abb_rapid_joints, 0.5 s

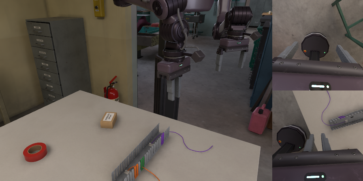R joints 65 45 -69 61 -80 -14 77, 571 -347 987, 4 5 -100, 40 -91 -3, 20. L joints 12 -6 -33 97 4 -111 30, 444 -8 1008, 0 0 -100, 0 -100 0, 110. Torso joints 895. Camera 1087 -657 1277, -86 30 -42, 33 94 -1
T_ROB_R: MoveAbsJ [65.2,45.0,-69.3,60.7,-80.3,-14.0,77.0], vmax, fine, tool0;
T_ROB_R: g_MoveTo 19.8;
T_ROB_L: MoveAbsJ [12.5,-6.5,-32.6,96.9,3.5,-110.8,29.9], vmax, fine, tool0;
T_ROB_L: g_MoveTo 110.0;
Set_torso [894.6];

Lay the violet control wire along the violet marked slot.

T_ROB_R: MoveAbsJ [71.5,26.8,-87.0,28.5,-72.5,-3.0,61.1], vmax, fine, tool0;
T_ROB_R: g_MoveTo 14.6;
T_ROB_L: MoveAbsJ [12.5,-6.5,-32.8,96.9,3.5,-110.8,30.0], vmax, fine, tool0;
